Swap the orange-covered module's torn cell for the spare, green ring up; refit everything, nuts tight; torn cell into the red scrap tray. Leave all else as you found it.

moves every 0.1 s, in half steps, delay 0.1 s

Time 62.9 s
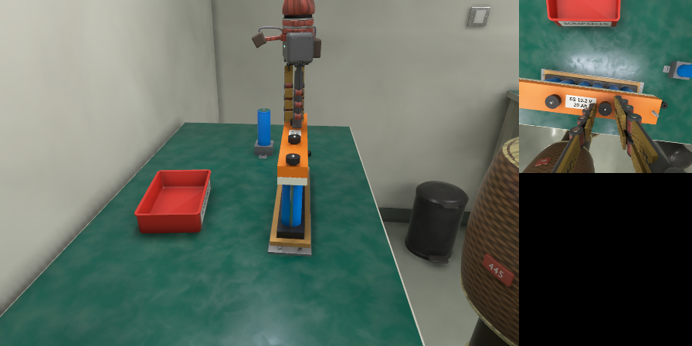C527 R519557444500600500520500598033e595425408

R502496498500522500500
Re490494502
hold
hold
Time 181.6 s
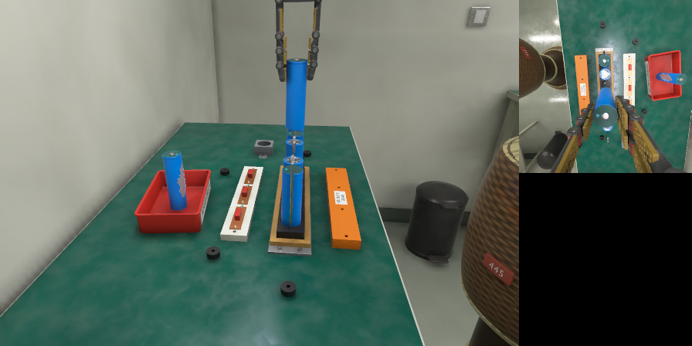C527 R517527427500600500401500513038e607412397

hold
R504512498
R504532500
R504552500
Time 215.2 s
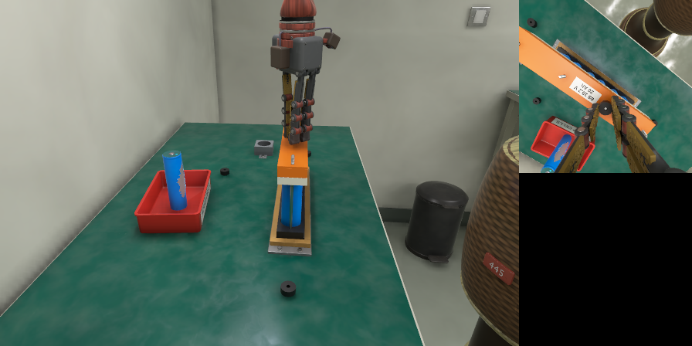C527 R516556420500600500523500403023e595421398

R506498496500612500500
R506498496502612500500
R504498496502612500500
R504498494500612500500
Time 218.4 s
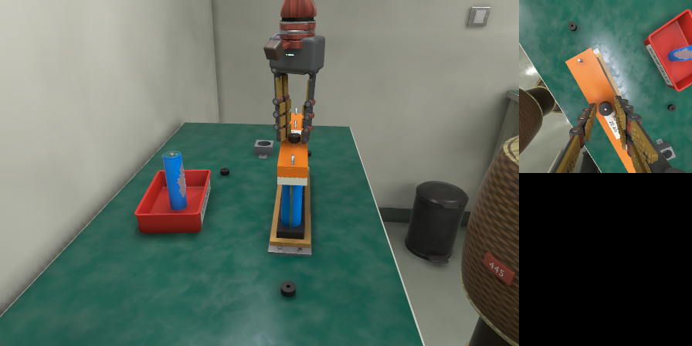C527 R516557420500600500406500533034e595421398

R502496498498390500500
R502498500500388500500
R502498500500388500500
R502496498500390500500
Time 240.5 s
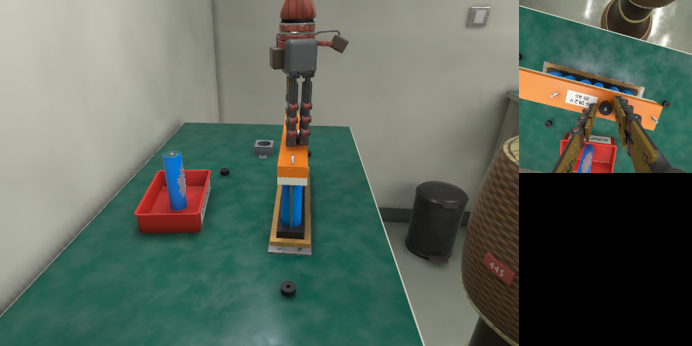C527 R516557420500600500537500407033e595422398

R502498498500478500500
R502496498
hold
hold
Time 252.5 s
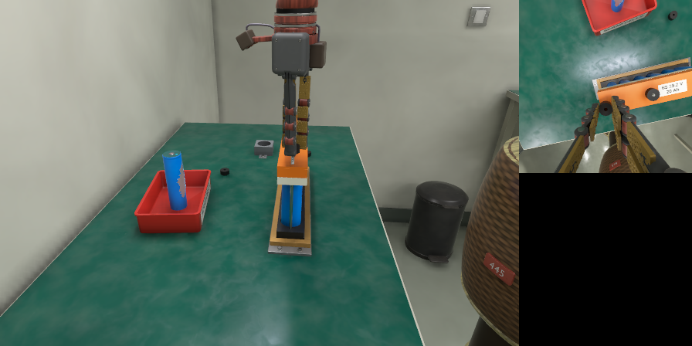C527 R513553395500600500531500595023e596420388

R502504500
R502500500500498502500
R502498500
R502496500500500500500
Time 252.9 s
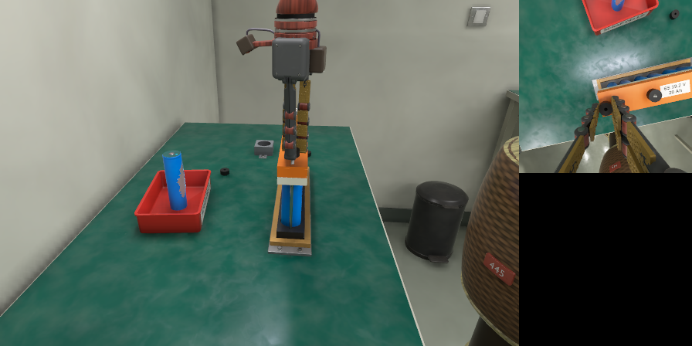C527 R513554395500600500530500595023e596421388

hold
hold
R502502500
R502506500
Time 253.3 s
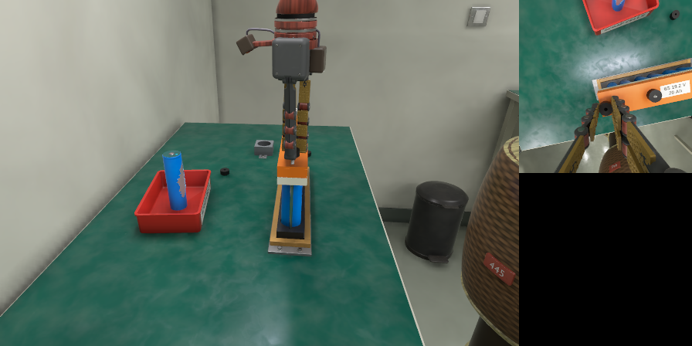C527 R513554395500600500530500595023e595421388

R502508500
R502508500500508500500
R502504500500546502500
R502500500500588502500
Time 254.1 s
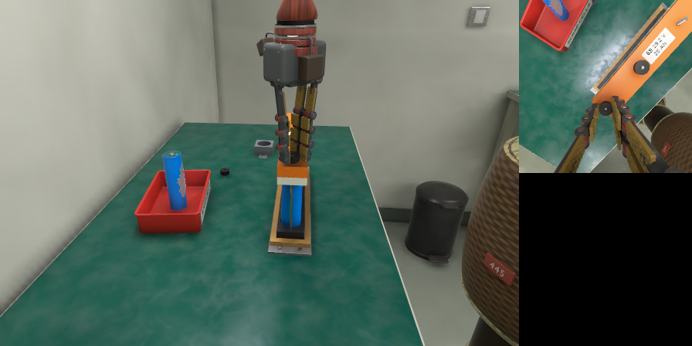C527 R513556395500600500592500540023e594422388

R502498500502612500500
R502498500502612500500
R502498498502610502500
R502498498500610502500
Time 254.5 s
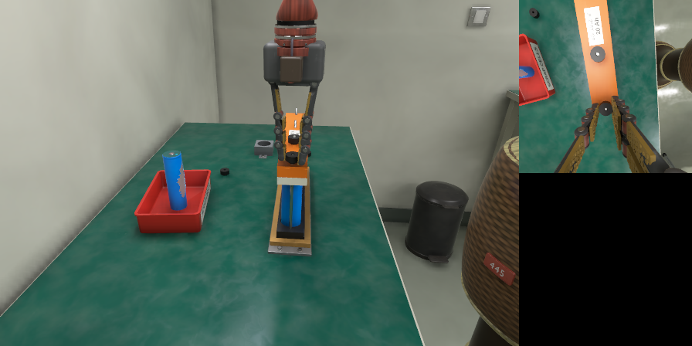C527 R513556395500600500591500458023e594422388

R502498498500612502500
R502498498500612502500
R502498498500610502500
R500498498502610502500
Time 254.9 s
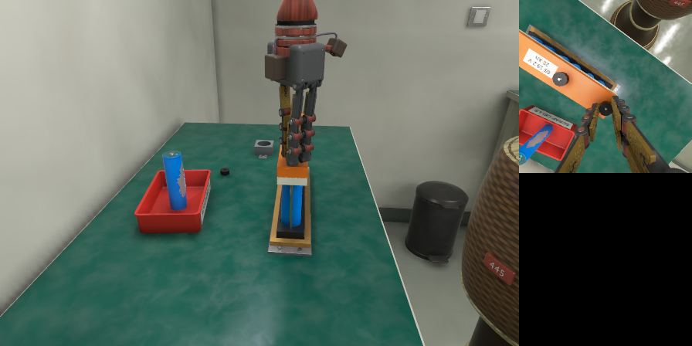C527 R513557396500600500520500402023e594422388

R500498498502612502500
R500498498502612502500
R500498498502612502500
R500498498502612502500
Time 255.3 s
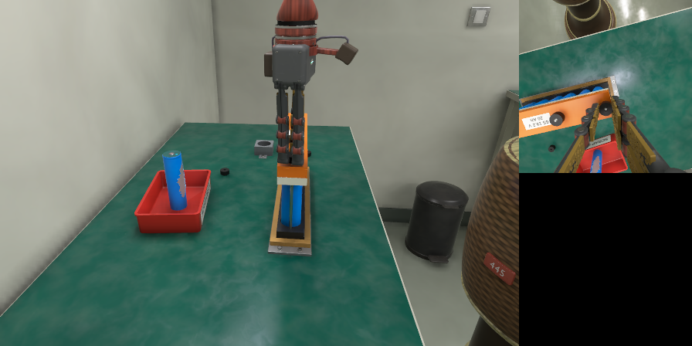C527 R513557395500600500440500420023e594422388

R500498498502610502500
R500498500500610502500
R500498500500612502500
R500498500502612500500
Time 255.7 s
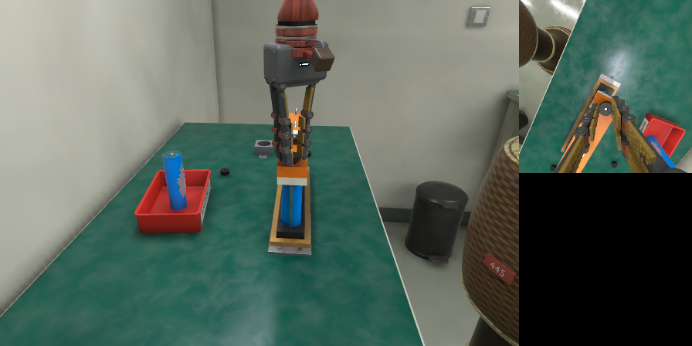C527 R513557395500600500400500491023e594422388

R500498500502610502500
R500498500500610502500
R500498500500612502500
R500498500502612502500
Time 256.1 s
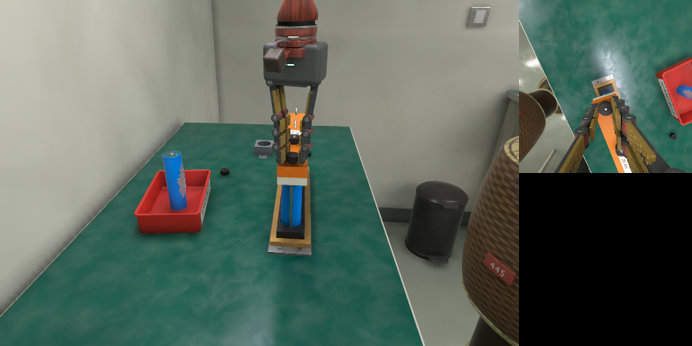C527 R513557395500600500426500568023e594422388

R500496500502610502500
R500498500502604502511
R502496500502566502500
Re486494501
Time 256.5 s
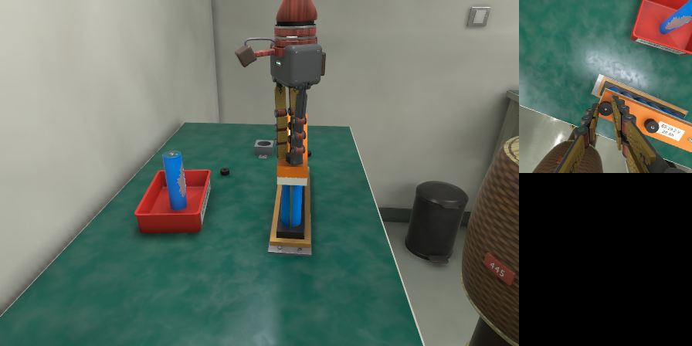C527 R513557395500600500487500599023e594422388

hold
hold
R504498500500500500500
R504498500
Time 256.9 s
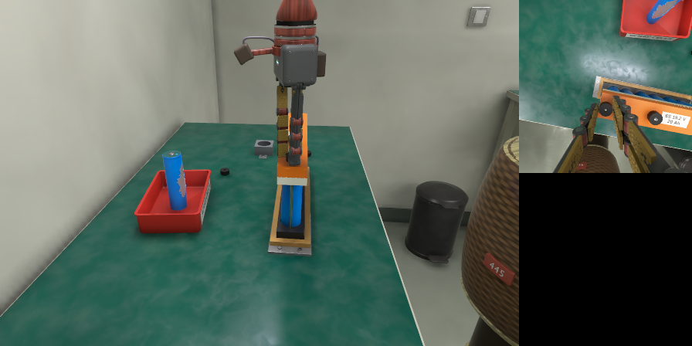C527 R513557395500600500488500599034e594421388

hold
hold
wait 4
R504496498
hold
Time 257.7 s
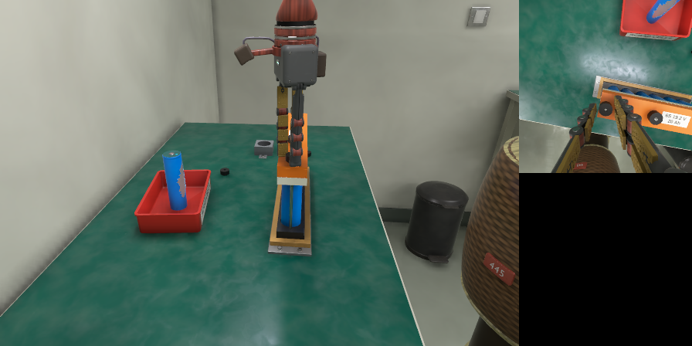C527 R513557395500600500488500599034e594421388

hold
hold
R502498500500454500500
R502498500500408500500
R502498500500390500500
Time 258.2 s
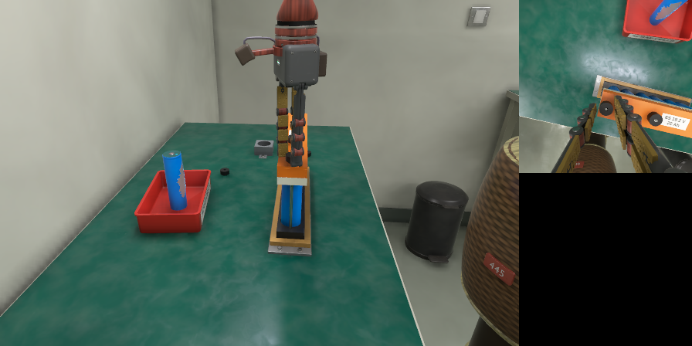C527 R513557395500600500456500590034e594421388

R502496500500388500500
R504496500498388500500
R504496500498390500500
R502496502500390500500
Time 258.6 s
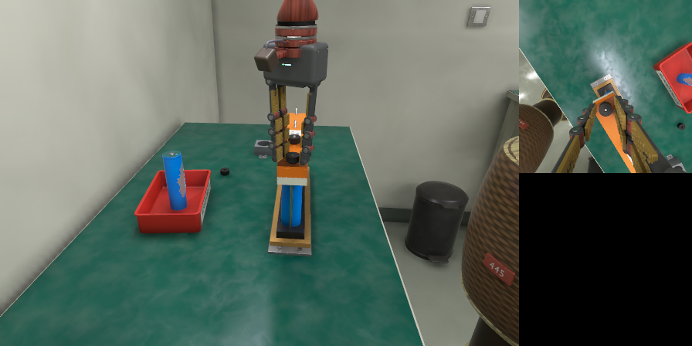C527 R513557395500600500407500537034e595421388

R502496500500390500500
R502498500500388500500
R502498500500388498500
R502496500500390498500
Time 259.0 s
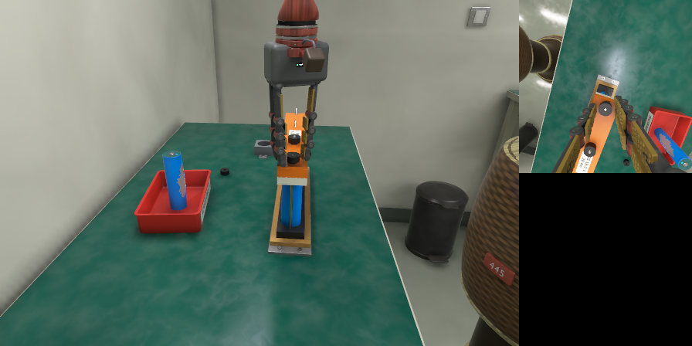C527 R513557395500600500415500447034e594421388

R502496500498390500500
R502496500498388500500
R504498500500388500500
R502498500500390500500
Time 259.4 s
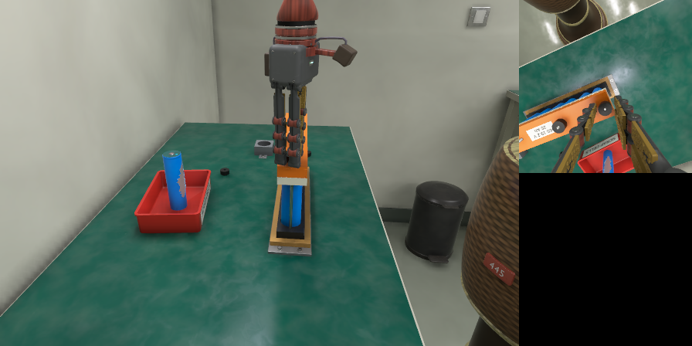C527 R513557395500600500483500401034e594421388

R502496500500390500500
R502496500500390500500
R502496500500388500500
R502496500500388500500
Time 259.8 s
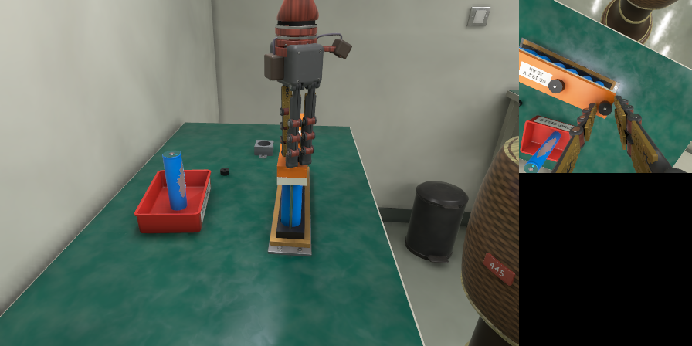C527 R513557395500600500553500415034e595421388

R502496500500390500500
R502498500500390500500
R502498500500390500500
R502496500500388498500
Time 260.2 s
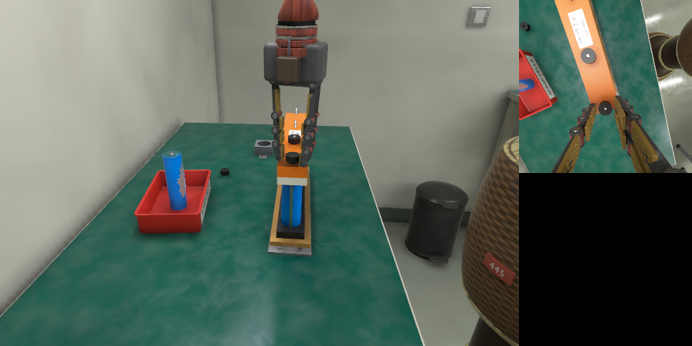C527 R513557395500600500600500493034e595421388

R502496500500388498500
R502496500498390500500
R504498500498390500480
R504496500500390500500
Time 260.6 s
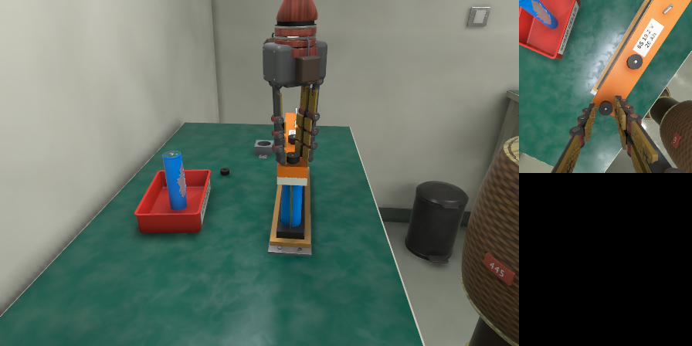C527 R513557395500600500579500561034e594422388

R502496500500396500500
R502496500500434500500
hold
hold
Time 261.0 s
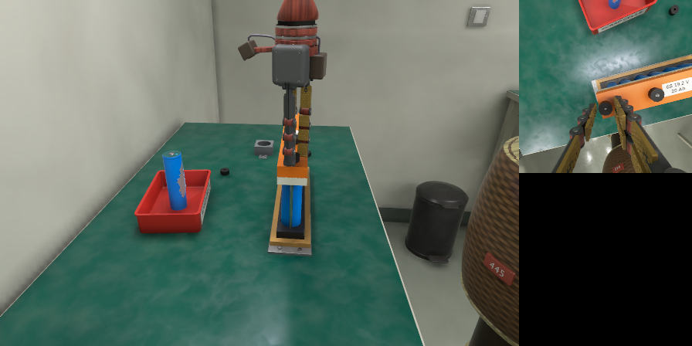C527 R513557395500600500530500595029e595421388

hold
hold
hold
R502496500500546500500
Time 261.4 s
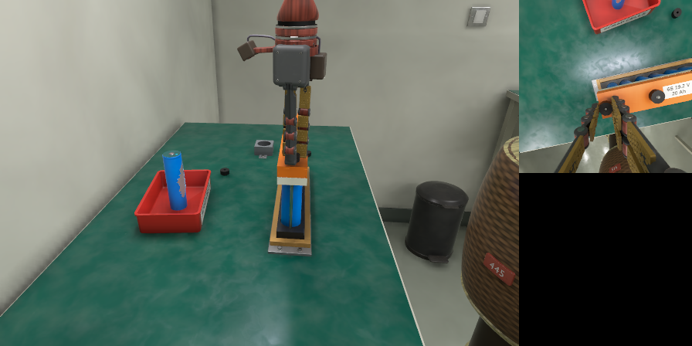C527 R513557395500600500530500595023e595421388

R502496500500592500500
R502496500500610500500
R502496500500610502500
R502496500502610502500
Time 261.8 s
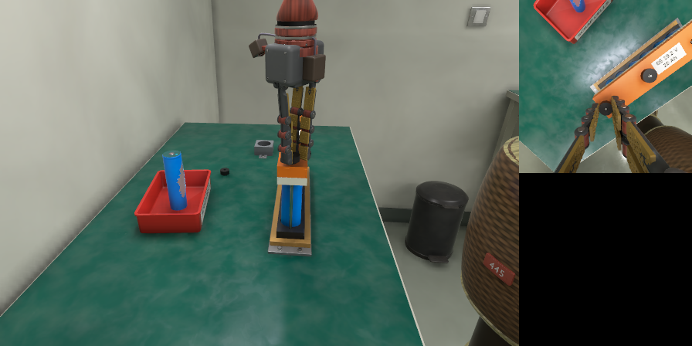C527 R513557395500600500582500558023e595422388

R504496500502612500500
R504496500500612500500
R504496500500610500500
R504496500500610500500
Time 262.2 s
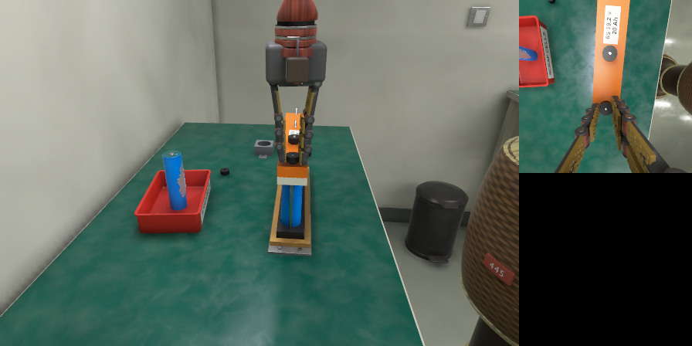C527 R513557395500600500598500478023e595422388

R504496500502612500500
R504496498502612500500
R504496498502610502500
R504496498502610502500
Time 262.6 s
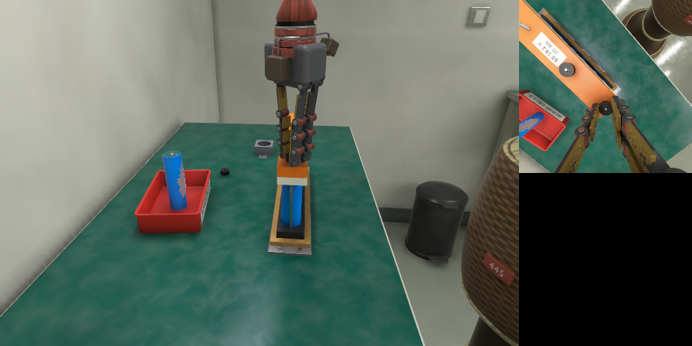C527 R513557395500600500549500413023e595422388

R504496498502612500500
R502496498500612500500
R502496498502610500500
R502496498502610500500
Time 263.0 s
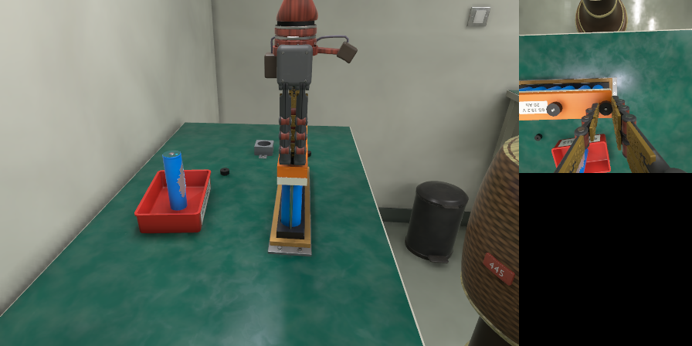C527 R513557396500600500459500409023e595422388

R502496498502612500500
R502496498502612500500
R502496498502612502500
R502496498502610500500
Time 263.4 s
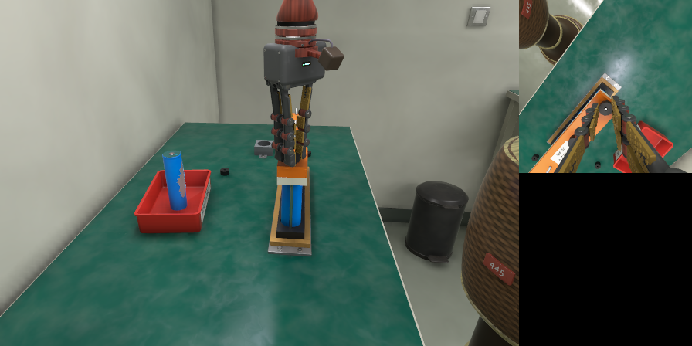C527 R513557396500600500408500460023e595422388

R502496498500610500500
R502496498500612502500
R502496498502612502500
R502496498502610500500
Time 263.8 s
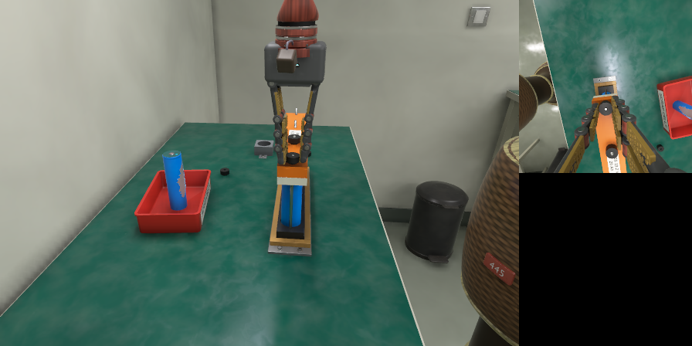C527 R513557395500600500409500541023e595422388

R500496500502610502500
R502496500502612502500
R502496500502604502511
R502496500502564502500
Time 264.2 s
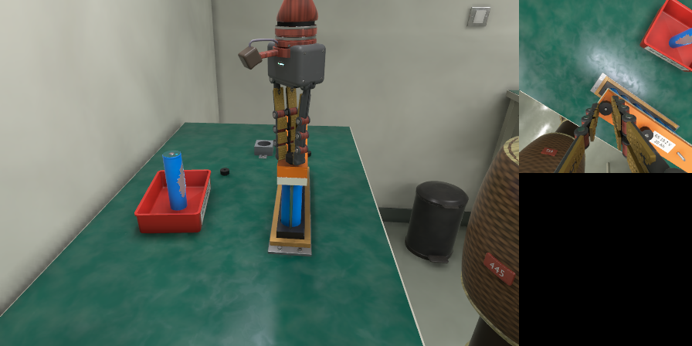C527 R513557395500600500477501597023e595422388

R502496500502524502500
Re484496497
hold
R502498500500498500500
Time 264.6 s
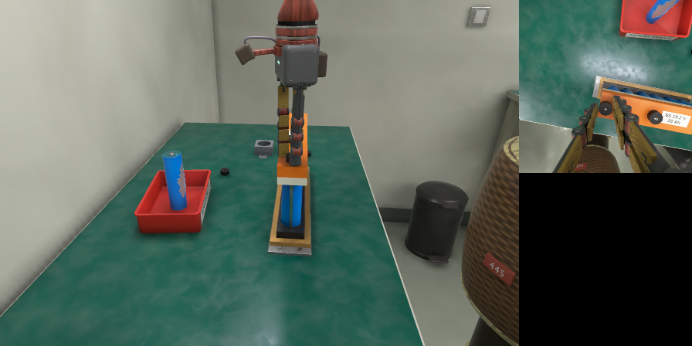C527 R513557395500600500488500599034e594421388

hold
R504498500
hold
hold
hold
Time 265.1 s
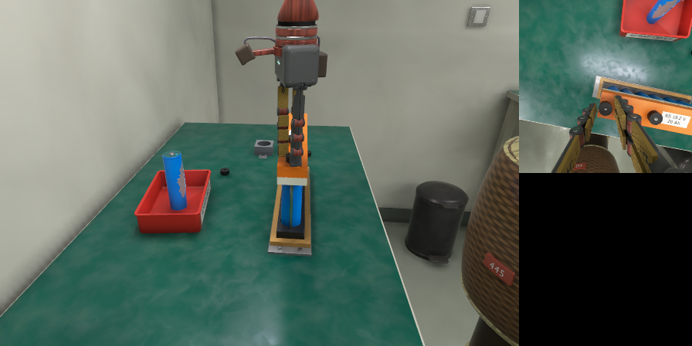C527 R513557395500600500487500599034e594421388

R502498500500454500500
R502498500500408500500
R502496500500390500500
R502496500500388498500
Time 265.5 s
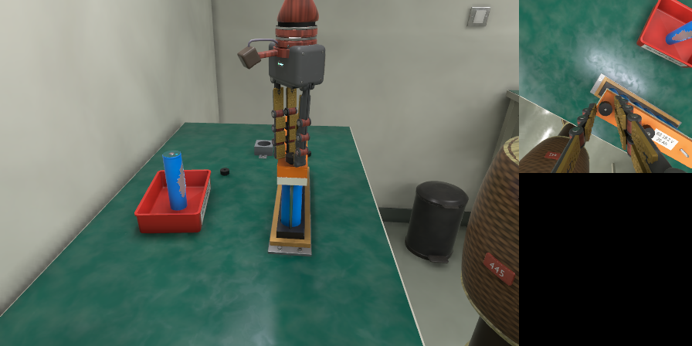C527 R513557395500600500438500578034e594421388

R504496500500388498500
R504498500498390500500
R502496500498390500500
R502496500500390500500
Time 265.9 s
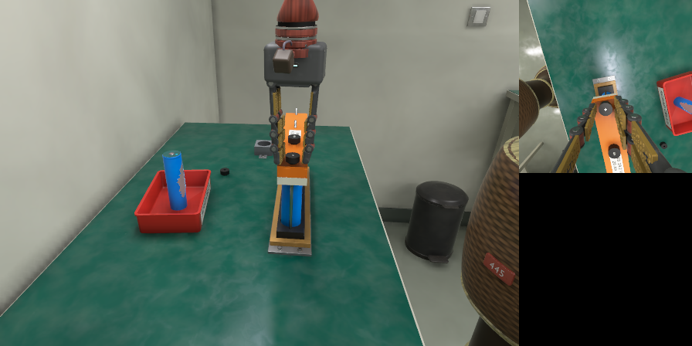C527 R513557395500600500400500496034e594421388

R502496500500388500500
R502498500500388500500
R502498500500390500500
R502496500500390498500
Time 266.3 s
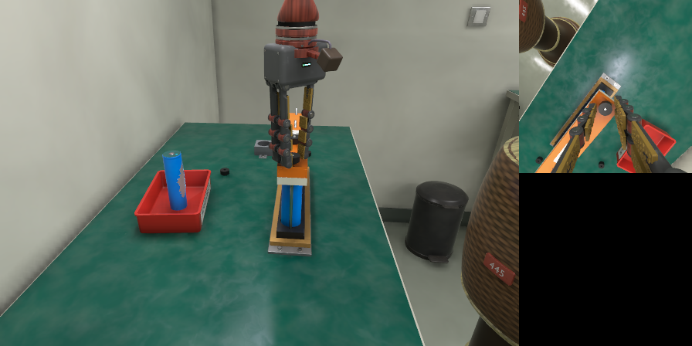C527 R513557395500600500436500423034e594421388

R502496500500388498500
R502496500498388500500
R502498500498390500500
R502496500500390500500
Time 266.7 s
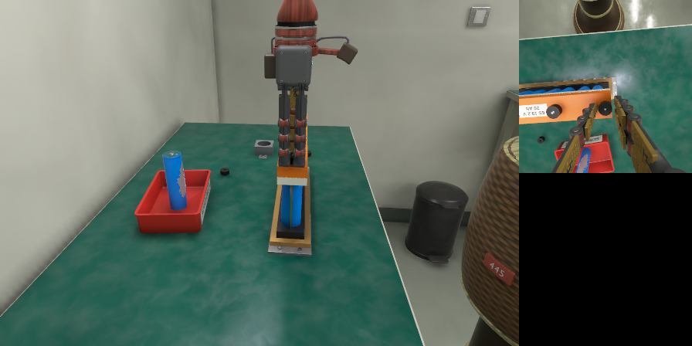C527 R513557395500600500504500400034e594422388

R502498498500390500500
R502496498500388500500
R502496500500388500500
R502496500500390500500
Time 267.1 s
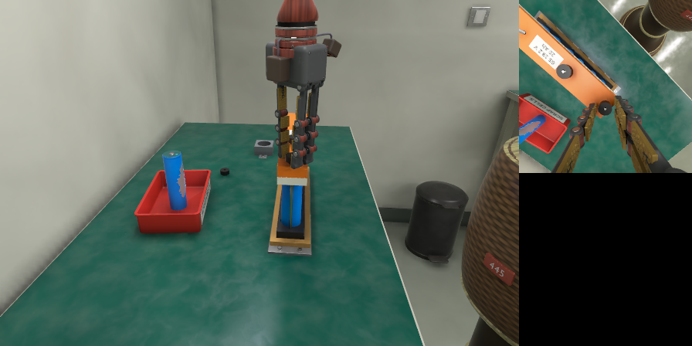C527 R513557395500600500577500437034e594421388

R502498500500390500500
R502498500500388500500
R504496500500388500500
R504496500500390500500
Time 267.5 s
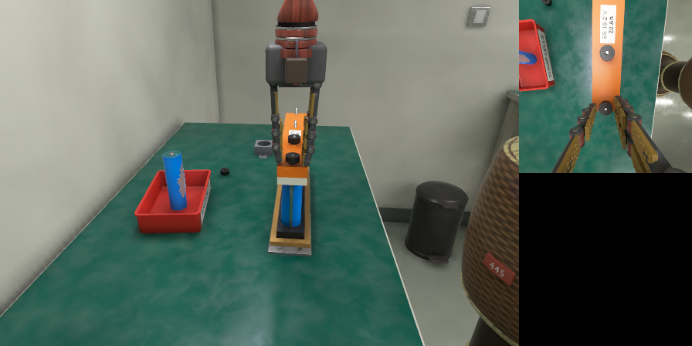C527 R513557395500600500599500515034e595421388

R502496500500390498500
R502498500500390498480
R502498500498390500500
R502496500498396500500
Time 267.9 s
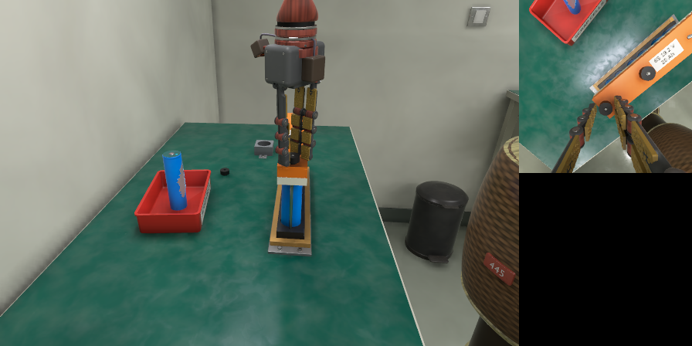C527 R513557395500600500547500588034e594422388

R502496500500434500500
hold
hold
hold
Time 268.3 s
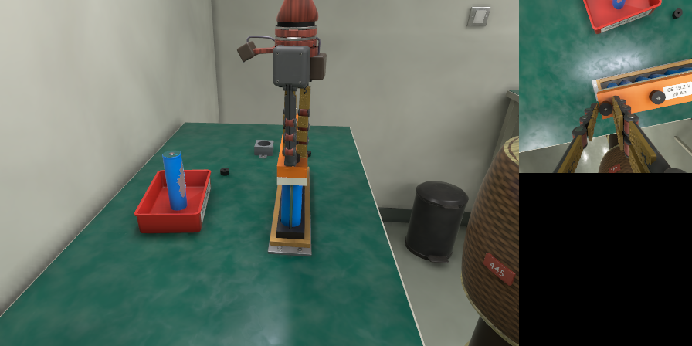C527 R513557395500600500530500596024e594422388

hold
hold
R502496500500546500500
R502496500500592500500
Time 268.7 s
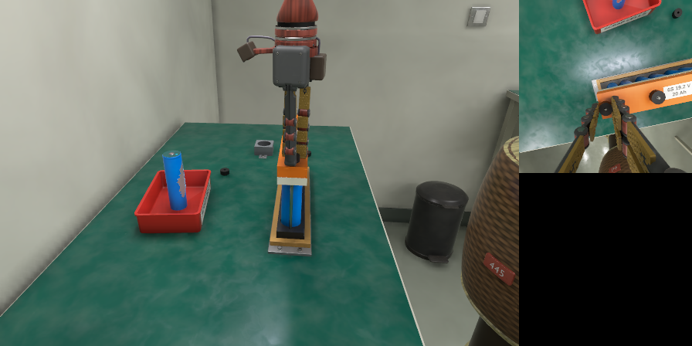C527 R513557395500600500551500586023e594422388

R502496500500610502500
R504496500500610502500
R504496500500610500500
R502496500500612500500
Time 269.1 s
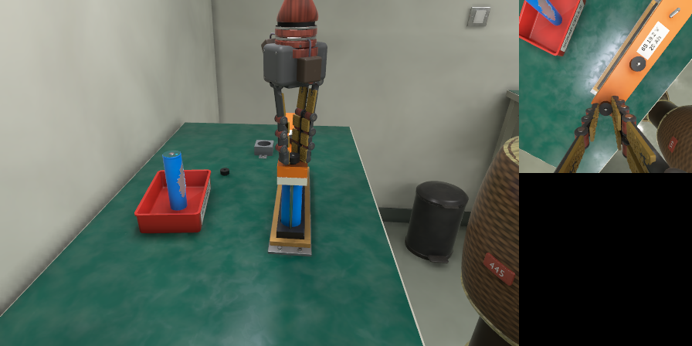C527 R513557395500600500595500531023e594422388

R504496498502612500500
R502496498502612500500
R502496498502610500500
R502496498500610502500
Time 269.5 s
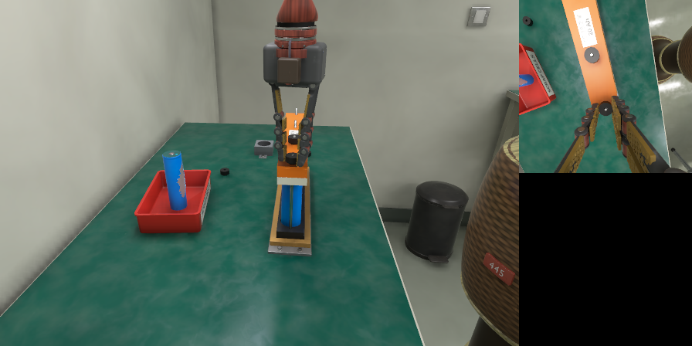C527 R513557395500600500586500449023e594422388

R502496498500612502500
R502496498500612502500
R502496498502610502500
R502496498502610500500
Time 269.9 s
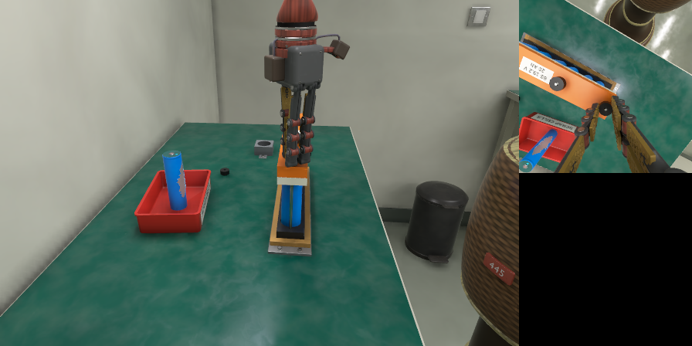C527 R513557395500600500520500402023e594422388

R502496498502612500500
R502496498502612502500
R502496498502610502500
R502496498502610502500
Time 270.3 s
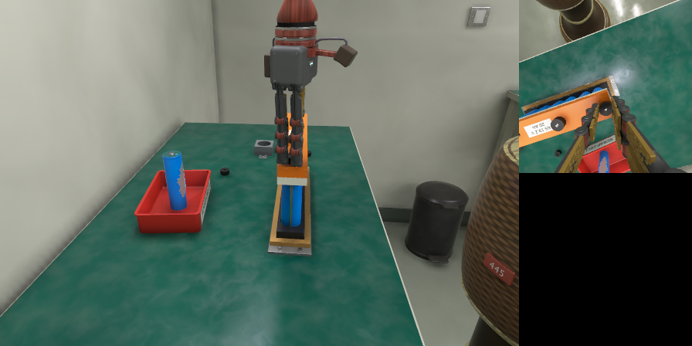C527 R513557395500600500433500426023e594422388

R502496498502612500500
R502496498502612500500
R502496500502612500500
R502496500502610500500
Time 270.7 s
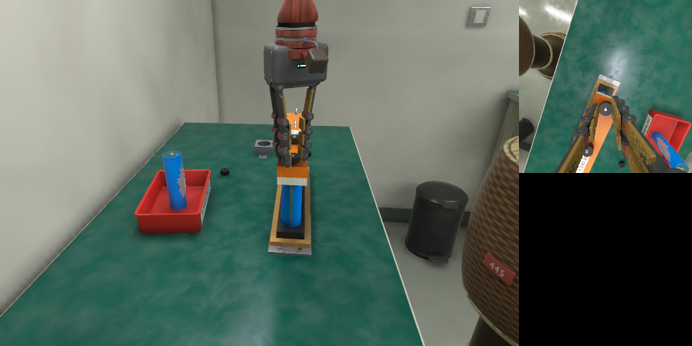C527 R513557395500600500400500490023e594422388

R502496500502610500500
R502496500502612502500
R502496500502612502500
R502496500500610502500
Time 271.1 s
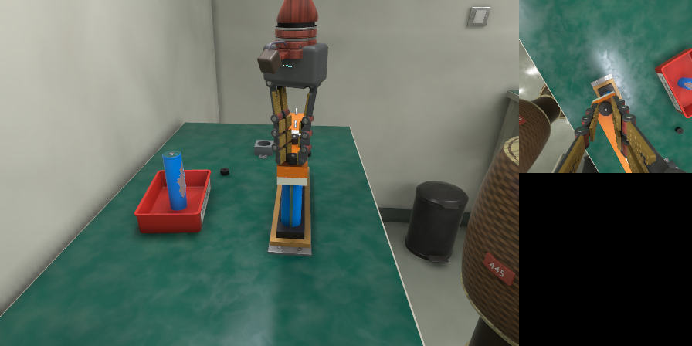C527 R513557395500600500426500567023e594422388

R502496500500610502500
R502496500502604502511
R502496500502566500500
hold
